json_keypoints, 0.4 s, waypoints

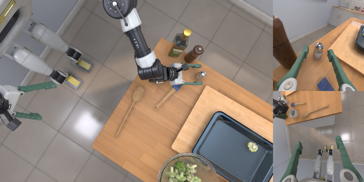R 411 -140 314, 32 27 -91, 5 -96 -27, 124. L 886 329 64, 74 53 -43, 58 -82 -1, 71. Camera 706 25 1019, -4 7 -100, 84 54 0
{"right": {"points": [372.5, -172.6, 423.1, 407.6, -70.7, 333.8, 414.3, -209.2, 294.7]}, "left": {"points": [797.3, 266.0, 115.3, 911.9, 291.7, 63.5, 859.1, 366.3, 64.3]}}

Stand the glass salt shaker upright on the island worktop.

{"right": {"points": [372.4, -172.6, 423.5, 407.5, -70.7, 334.2, 414.3, -209.1, 295.0]}, "left": {"points": [813.2, 278.5, 106.7, 928.3, 303.2, 55.5, 876.1, 378.2, 55.9]}}
